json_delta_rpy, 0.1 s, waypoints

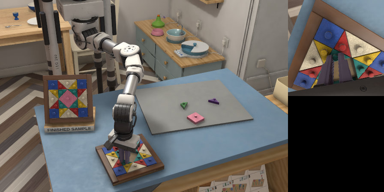R 904 -41 40, 0 1 -100, -72 -69 0, 11. Base. Camera 1786 -343 936, -77 33 -54, 39 92 1

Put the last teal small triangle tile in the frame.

{"arm": {"position": {"x": 0.1, "y": 0.1, "z": -2.0}, "rotation": {"roll": 0.1, "pitch": -0.1, "yaw": 0.0}, "grip": 0.18}, "base": {"forward": 0.0, "left": 0.4, "turn_left": 0.0}}
